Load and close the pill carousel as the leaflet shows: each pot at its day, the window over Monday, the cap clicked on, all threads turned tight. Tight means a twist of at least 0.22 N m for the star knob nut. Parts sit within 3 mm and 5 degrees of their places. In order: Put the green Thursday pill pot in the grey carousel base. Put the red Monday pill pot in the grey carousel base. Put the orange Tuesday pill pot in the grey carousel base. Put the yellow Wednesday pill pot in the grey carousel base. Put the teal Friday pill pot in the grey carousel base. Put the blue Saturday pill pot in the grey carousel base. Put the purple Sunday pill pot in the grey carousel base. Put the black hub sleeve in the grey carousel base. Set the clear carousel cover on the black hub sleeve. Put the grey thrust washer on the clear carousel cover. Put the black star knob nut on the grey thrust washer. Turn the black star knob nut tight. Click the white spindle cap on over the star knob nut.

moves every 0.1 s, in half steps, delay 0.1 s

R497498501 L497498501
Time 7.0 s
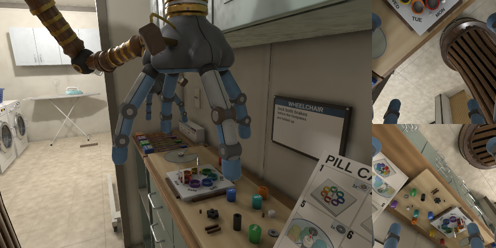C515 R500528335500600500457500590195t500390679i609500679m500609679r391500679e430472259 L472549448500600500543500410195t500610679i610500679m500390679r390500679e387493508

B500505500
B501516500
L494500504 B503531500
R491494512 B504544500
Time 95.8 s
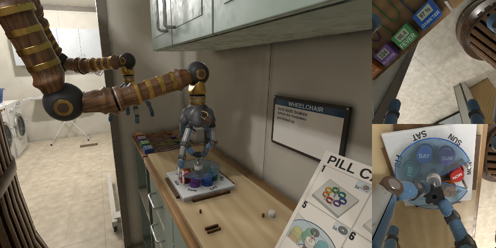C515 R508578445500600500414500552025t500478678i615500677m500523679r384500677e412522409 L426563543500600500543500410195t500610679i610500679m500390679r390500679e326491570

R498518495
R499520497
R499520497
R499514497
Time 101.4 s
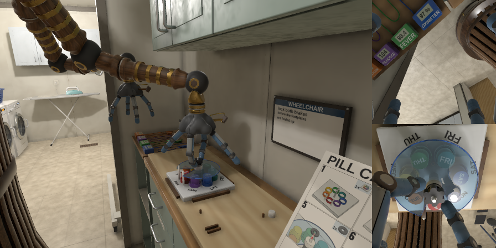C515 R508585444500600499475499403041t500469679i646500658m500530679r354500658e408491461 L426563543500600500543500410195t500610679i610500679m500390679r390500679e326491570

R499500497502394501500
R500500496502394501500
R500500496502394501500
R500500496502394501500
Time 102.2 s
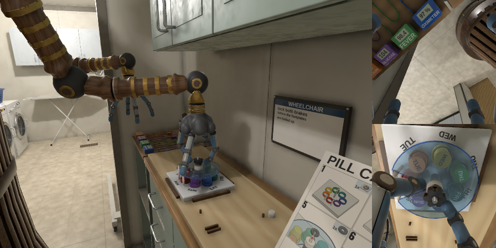C515 R508585445500600499599500483041t500469679i646500658m500530679r354500657e404513435 L426563543500600500543500410195t500610679i610500679m500390679r390500679e326491570

R500500496502394501500e512528442
R500500496502394501500
R499500497502394501500
R499500497502394501500e514516458
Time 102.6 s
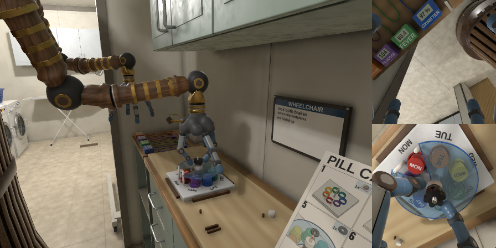C515 R508585444500600499579500561041t500469679i646500658m500530679r354500657e406519421 L426563543500600500543500410195t500610679i610500679m500390679r390500679e326491570

R500500496502396501500
R499498497502398501500
R499498497503400499500e510506476
R500498496503400499500
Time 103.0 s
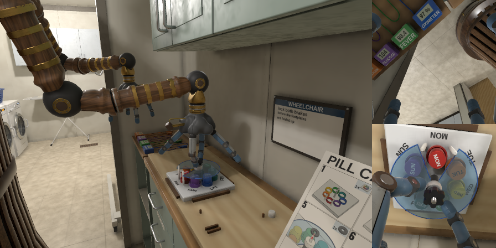C515 R508585444500600500512500599041t500469679i646500658m500530679r354500657e408521413 L426563543500600500543500410195t500610679i610500679m500390679r390500679e326491570

R499498497502404501500t500504501m500495500
R500500496500418500500t500509501m500494500
R499500497500452500500t500505500m500494500
R499498497500508500500t500506499m500494499
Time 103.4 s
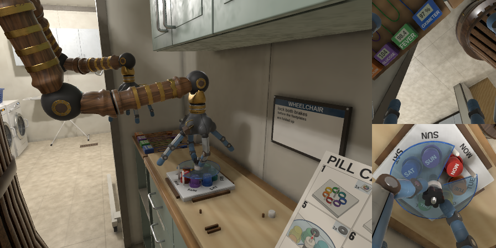C515 R508585444500600500455500589030t500476679i646500658m500526680r354500657e410522409 L426563543500600500543500410195t500610679i610500679m500390679r390500679e326491570

R499498497501556498500t500503498i499500501m500495497r501500501e496496520
R499498497501586498500t500506497i495500504m500491495r505500505
R497498497502600501500t500508496i493500506m499488494r508500506
R497498497500602500500i492500506r508500506e495488535
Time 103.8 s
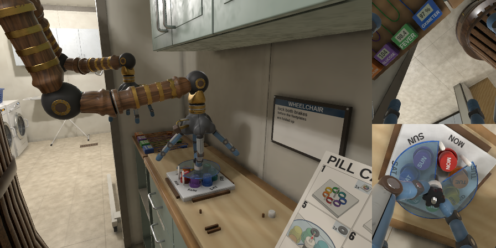C515 R508585444500600501511499599027t500477678i642500661m500524679r358500661e408522413 L426563543500600500543500410195t500610679i610500679m500390679r390500679e326491570

R499498497500602500500i492500506r508500506
R499498497500604500500i492500506r508500506e493484545
R499498497500606500500i492500505r508500505
R499496497500606500500i492500505r508500505e493480555
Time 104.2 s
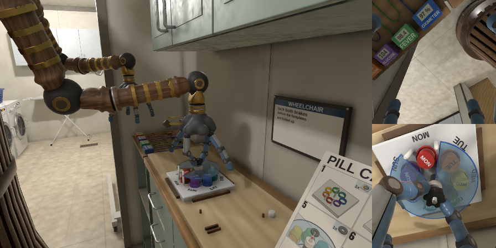C515 R508585444500600501579499561026t500478678i632500668m501524679r368500669e406519421 L426563543500600500543500410195t500610679i610500679m500390679r390500679e326491570

R499496497500606500500i492500505r508500505
R499498497500606500500i492500505r508500505e494470564
R500496496500606500500i491500505m498489494r509500505
R497496497497606501500
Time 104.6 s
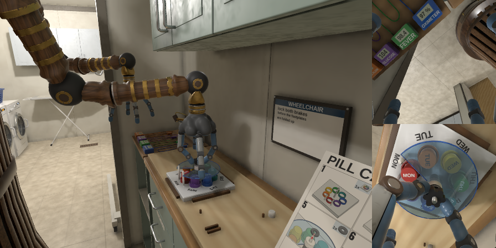C515 R508585445500600501599500484026t500478678i622500674m501523678r378500674e404513434 L426563543500600500543500410195t500610679i610500679m500390679r390500679e326491570

R498496495497606501500i495500502r505500502e503456570
R500496496498606499500i496500502m497489495r504500502
R499496497498606499500
R498496495498606499500
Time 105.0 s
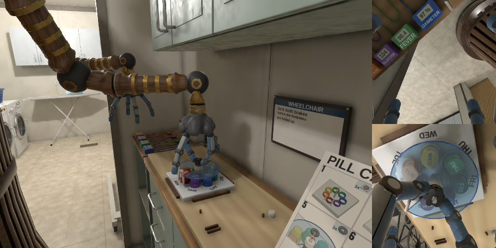C515 R508585445500600500555500417026t500478678i617500677m501523678r383500677e404503448 L426563543500600500543500410195t500610679i610500679m500390679r390500679e326491570

R498496495498608499500
R499496497498608499500
R499496497498606499500e524440554
R499496497500606500500
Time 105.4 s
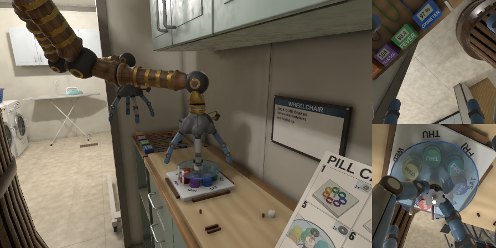C515 R508585444500600500476500403025t500477679i616500677m501522678r384500677e408491461 L426563543500600500543500410195t500610679i610500679m500390679r390500679e326491570

R499496497500606500500
R497496497498606499500
R497496497498606499500
R499496497498604499500
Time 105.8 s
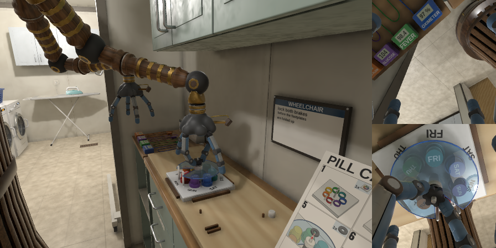C515 R508585444500600500413500451025t500477679i616500677m500522678r384500677e413479469 L427563543500600500543500410195t500610679i610500679m500390679r390500679e326491570

R499496497500600500500t500506497m498494497
R499496497500586500500t500502499m500498499
R499496497499568502500t500499500m501501500
R499496497499538502500t500499500m501501500
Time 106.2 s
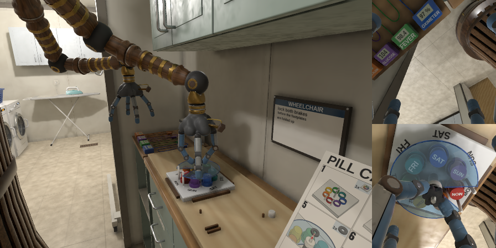C515 R508585444500600500401500515028t500476679i616500677m501523679r384500677e418470474 L426563543500600500543500410195t500610679i610500679m500390679r390500679e326491570

Rt500499500m500502500
Rt500498500m499503500
Rt500495499i505500497m499506500r494500497
Rt500495499i517500490r483500491
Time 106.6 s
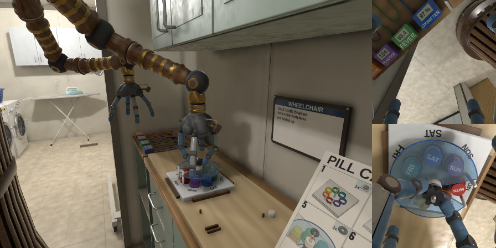C515 R508585444499600500402499520034t500473679i617500677m500526678r383500677e419469474 L426563543500600500543500410195t500610679i610500679m500390679r390500679e326491570

Ri520500488r483500490
R499498497500496500500t500499500i516500490r484500489
R499498497501472498500i513500491r487500490
R499498497501444498500i510500492m500501500r488500491
